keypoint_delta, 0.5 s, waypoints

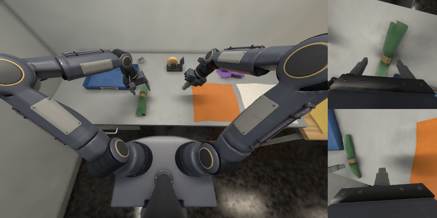R 124 526 411, -45 89 1, 89 45 -1, 0. L -135 538 397, 20 98 -2, -96 19 -19, 85. Base. Head 0 63. Camera 1488, 0 89 45, 100 0 0

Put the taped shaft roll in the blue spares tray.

R507496501505504499505503499 L525518498447485534454526477 B500500500
